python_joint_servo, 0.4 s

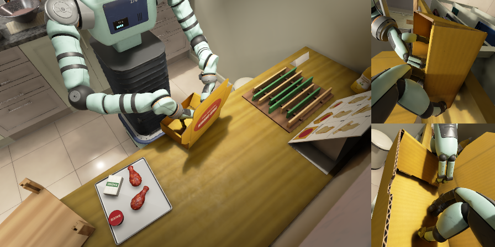R joints 59 31 -49 83 76 -63 4, 565 -20 761, 8 0 -100, 45 89 4, 34, tips 13 16 105, 18 63 105, 3 63 105. L joints 31 19 -20 103 46 -68 -31, 570 100 778, 60 13 -79, -31 95 -8, 30, tips 13 -21 104, 17 -66 105, 3 -62 105. Torso joints 187. Base. Camera 940 -304 1445, -47 33 -82, 60 80 -3
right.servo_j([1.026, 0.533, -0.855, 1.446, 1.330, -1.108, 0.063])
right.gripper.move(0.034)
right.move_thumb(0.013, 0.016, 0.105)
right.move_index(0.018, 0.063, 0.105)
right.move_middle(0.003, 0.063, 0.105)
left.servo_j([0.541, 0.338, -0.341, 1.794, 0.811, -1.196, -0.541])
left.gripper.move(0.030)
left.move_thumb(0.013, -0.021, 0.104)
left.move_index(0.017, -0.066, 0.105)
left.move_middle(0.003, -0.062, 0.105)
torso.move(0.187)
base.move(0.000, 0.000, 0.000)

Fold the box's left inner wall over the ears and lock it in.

right.servo_j([1.006, 0.527, -0.853, 1.433, 1.318, -1.075, 0.032])
right.gripper.move(0.039)
right.move_thumb(0.018, 0.011, 0.105)
right.move_index(0.018, 0.062, 0.105)
left.servo_j([0.494, 0.356, -0.366, 1.795, 0.695, -1.033, -0.656])
left.gripper.move(0.024)
left.move_thumb(0.013, -0.024, 0.103)
left.move_index(0.017, -0.061, 0.105)
left.move_middle(0.004, -0.059, 0.105)
torso.move(0.186)
